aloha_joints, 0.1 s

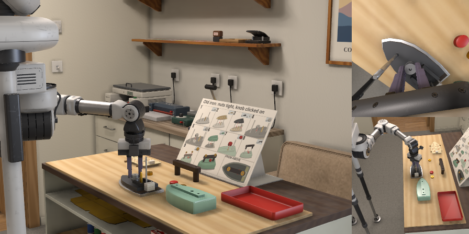R joints -73 90 93 128 97 90 71, 627 75 62, 6 8 -100, 81 -59 0, 23. Torso joints 658. Base. Camera -355 -1483 580, 59 79 -17, 80 -60 0
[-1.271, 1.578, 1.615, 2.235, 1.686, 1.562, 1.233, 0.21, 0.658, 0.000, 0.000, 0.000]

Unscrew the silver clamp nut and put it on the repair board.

[-1.236, 1.572, 1.613, 2.195, 1.653, 1.611, 0.734, 0.14, 0.659, 0.000, 0.000, 0.000]
